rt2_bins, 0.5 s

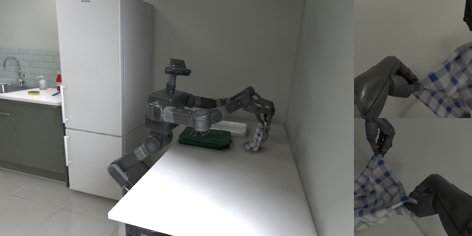R 669 39 1032, 34 23 -91, 76 51 41, 0, tips 15 35 125, 21 49 125, 3 51 127, -13 47 121, -27 49 109. L 687 237 1033, 40 -9 -91, -89 21 -41, 0, tips 14 -36 126, 21 -50 125, 3 -51 126, -12 -47 121, -28 -49 109. Base. Camera 722 -1567 1450, -36 90 -26, 92 38 4

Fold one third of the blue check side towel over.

0 123 118 158 137 116 140 255 128 128 128 128 128 128 128 128 128 128 128 128 128 128 128 114 121 158 125 114 126 255 128 128 128 128 128 128 128 128 128 128 128 128 128 128 128 128 128 128
